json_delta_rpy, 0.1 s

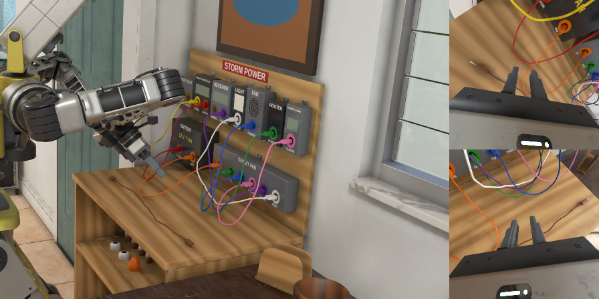R 420 -76 116, 56 -41 -72, -41 -89 19, 25. L 419 155 106, 65 -1 -76, 44 -81 38, 25. Base. Camera -313 -1589 665, 51 82 -27, 86 -51 7

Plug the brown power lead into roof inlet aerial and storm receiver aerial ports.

{"right": {"position": {"x": -4.6, "y": -14.2, "z": -4.0}, "rotation": {"roll": 0.6, "pitch": -0.3, "yaw": -3.8}}, "left": {"position": {"x": -1.4, "y": 0.6, "z": -3.7}, "rotation": {"roll": 0.9, "pitch": 1.2, "yaw": 3.9}}}
